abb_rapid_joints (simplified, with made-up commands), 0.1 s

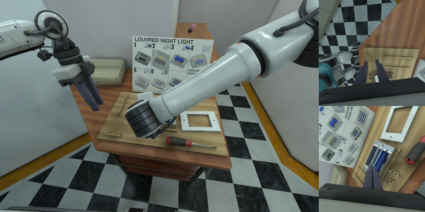R joints 110 -3 -116 111 -122 74 20, 464 57 906, 67 5 -74, -72 -22 -66, 2. L joints 98 53 -92 93 -72 95 -46, 452 263 951, -16 -16 -97, 98 6 -17, 29. Torso joints 332. Base. Head 4 48. Camera 149 5 1299, 67 4 -74, 6 -100 0
T_ROB_R: MoveAbsJ [110.0,-2.7,-116.4,111.0,-121.8,73.8,20.3], v10, fine, tool0;
T_ROB_R: g_MoveTo 1.6;
T_ROB_L: MoveAbsJ [97.7,53.5,-92.4,92.6,-72.1,94.8,-45.9], v10, fine, tool0;
T_ROB_L: g_MoveTo 28.8;
Set_torso [332.1];
Set_base [0.0,0.0,0.0];
Set_head [3.6,48.1];

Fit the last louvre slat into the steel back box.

T_ROB_R: MoveAbsJ [108.1,-0.2,-114.7,111.6,-117.1,76.6,27.9], v200, fine, tool0;
T_ROB_R: g_MoveTo 0.0;
T_ROB_L: MoveAbsJ [100.5,58.6,-93.1,102.1,-79.2,95.1,-48.0], v400, fine, tool0;
